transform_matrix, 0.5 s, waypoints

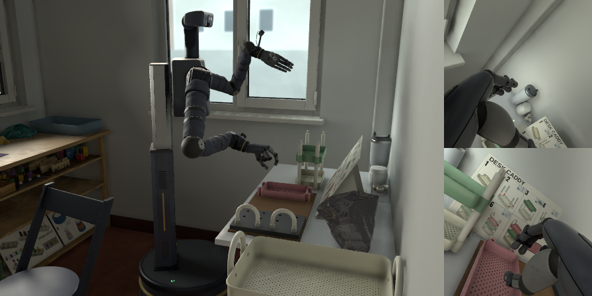R 393 -267 142, 49 -19 -85, 74 -42 52, 35, tips 15 22 124, 23 72 125, 6 72 126, -10 40 66, -22 39 60. L 539 116 583, 38 -86 -33, -85 -47 25, 96, tips 15 12 123, 21 -106 124, 4 -106 125, -13 -107 122, -28 -104 102. Base. Camera -30 -2039 690, 11 96 -25, 99 -11 0
right matrix: 0.457 0.741 0.492 0.393 0.887 -0.423 -0.186 -0.267 0.070 0.521 -0.851 0.142; gripper: 0.035; thumb: 0.015 0.022 0.124; index: 0.023 0.072 0.125; middle: 0.006 0.072 0.126; ring: -0.010 0.040 0.066; little: -0.022 0.039 0.060
left matrix: 0.373 -0.845 0.383 0.539 -0.180 -0.471 -0.864 0.116 0.910 0.253 -0.328 0.583; gripper: 0.096; thumb: 0.015 0.012 0.123; index: 0.021 -0.106 0.124; middle: 0.004 -0.106 0.125; ring: -0.013 -0.107 0.122; little: -0.028 -0.104 0.102
base: 0.000 0.000 0.000

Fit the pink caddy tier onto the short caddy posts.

right matrix: 0.438 0.718 0.541 0.355 0.899 -0.348 -0.265 -0.273 -0.002 0.603 -0.798 0.094; thumb: 0.014 0.022 0.124; middle: 0.006 0.072 0.125; little: -0.021 0.039 0.060
left matrix: 0.373 -0.845 0.383 0.539 -0.179 -0.471 -0.864 0.116 0.910 0.253 -0.327 0.584
